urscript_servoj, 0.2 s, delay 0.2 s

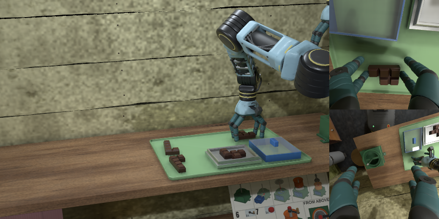R joints 130 -8 -112 49 137 -98 -38, 485 50 343, 0 0 -100, 0 100 0, 112, tips 19 -66 131, 19 66 131, -19 66 131, -19 -66 131. L joints -60 142 26 87 -57 51 131, 517 323 25, 0 0 -100, -31 95 0, 84, tips 19 50 131, 19 -50 131, -19 -42 131, -19 42 131. Torso joints 698. Base. Camera -886 570 535, 96 3 -28, 2 -100 -4
servoj([2.2697, -0.1355, -1.9568, 0.8474, 2.3869, -1.7163, -0.6668]) # right
rq_move(0) # right
set_thumb([0.019, -0.066, 0.131]) # right
set_index([0.019, 0.066, 0.131]) # right
set_middle([-0.019, 0.066, 0.131]) # right
set_ring([-0.019, -0.066, 0.131]) # right
servoj([-1.0520, 2.4726, 0.4538, 1.5116, -1.0021, 0.8985, 2.2900]) # left
rq_move(64) # left
set_thumb([0.019, 0.050, 0.131]) # left
set_index([0.019, -0.050, 0.131]) # left
set_middle([-0.019, -0.042, 0.131]) # left
set_ring([-0.019, 0.042, 0.131]) # left
set_torso([0.698])
set_base([0.000, 0.000, 0.0000])

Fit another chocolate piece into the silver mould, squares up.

servoj([-0.9313, 2.3825, 0.4842, 1.5870, -1.0518, 1.0135, 2.0124]) # left
rq_move(63) # left
set_middle([-0.019, -0.029, 0.131]) # left
set_ring([-0.019, 0.030, 0.131]) # left
set_base([0.000, 0.000, -0.0004])
